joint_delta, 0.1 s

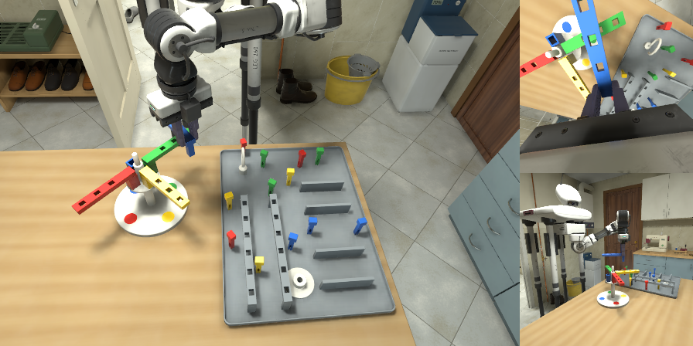R joints -57 113 73 113 63 96 -95, 649 -39 257, 1 1 -100, -56 83 0, 21. Torso joints 658. Base. Camera 1158 36 761, -62 11 -78, 10 99 5

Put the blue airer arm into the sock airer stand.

R576512488482481513383479 B500500500
